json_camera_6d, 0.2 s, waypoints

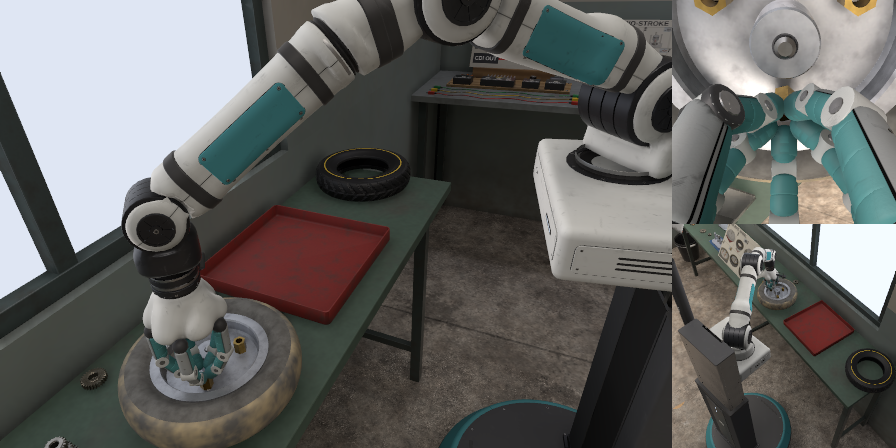R -191 204 664, 6 86 51, 64 36 -68, 9, tips 0 -13 146, 12 -4 147, 7 10 147, -7 10 147, -12 -4 147. Base. Camera 611, -6 -86 -51
{"arm": {"position": [-0.191, 0.204, 0.664], "rotation": [0.767, -0.366, 0.527, 0.639, 0.363, -0.678], "gripper": 0.009, "thumb": [0.000, -0.013, 0.146], "index": [0.012, -0.004, 0.147], "middle": [0.007, 0.010, 0.147], "ring": [-0.007, 0.010, 0.147], "little": [-0.012, -0.004, 0.147]}, "base": [0.000, 0.000, 0.000]}

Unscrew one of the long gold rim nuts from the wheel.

{"arm": {"position": [-0.191, 0.204, 0.665], "rotation": [0.974, -0.163, 0.160, 0.221, 0.490, -0.843], "gripper": 0.008, "thumb": [0.000, -0.012, 0.146], "index": [0.011, -0.004, 0.147], "middle": [0.007, 0.009, 0.146], "ring": [-0.007, 0.010, 0.147], "little": [-0.011, -0.004, 0.146]}, "base": [0.000, 0.000, 0.000]}
